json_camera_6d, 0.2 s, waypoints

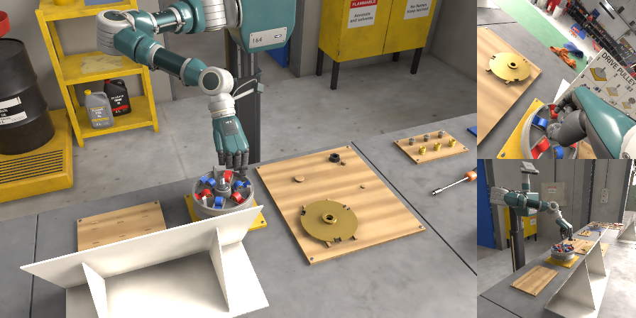R 0 24 1056, 3 78 62, 32 58 -75, 16, tips 15 25 124, 15 69 125, 7 43 69, -10 40 61, -21 39 56. Base. Camera 1670, -3 -79 -62
{"arm": {"position": [0.000, 0.024, 1.056], "rotation": [0.946, -0.220, 0.236, 0.322, 0.580, -0.748], "gripper": 0.016, "thumb": [0.015, 0.025, 0.124], "index": [0.015, 0.069, 0.125], "middle": [0.007, 0.043, 0.069], "ring": [-0.010, 0.040, 0.061], "little": [-0.021, 0.039, 0.056]}, "base": [0.000, 0.000, 0.000]}

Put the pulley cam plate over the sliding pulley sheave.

{"arm": {"position": [-0.001, 0.012, 1.046], "rotation": [0.946, -0.220, 0.237, 0.322, 0.582, -0.747], "gripper": 0.016, "thumb": [0.015, 0.025, 0.124], "index": [0.015, 0.069, 0.125], "middle": [0.006, 0.044, 0.073], "ring": [-0.010, 0.040, 0.065], "little": [-0.021, 0.039, 0.058]}, "base": [0.000, 0.000, 0.000]}
